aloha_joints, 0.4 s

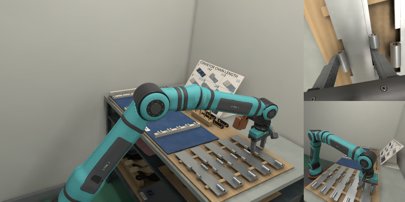R joints -10 30 73 2 70 -103, 959 168 35, 13 6 -99, -91 -38 -14, 59. Camera 266 -774 705, 14 90 -40, 99 -13 7
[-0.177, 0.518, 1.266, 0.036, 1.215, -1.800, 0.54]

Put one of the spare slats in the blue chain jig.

[-0.187, 0.498, 1.192, 0.035, 1.302, -1.787, 0.45]
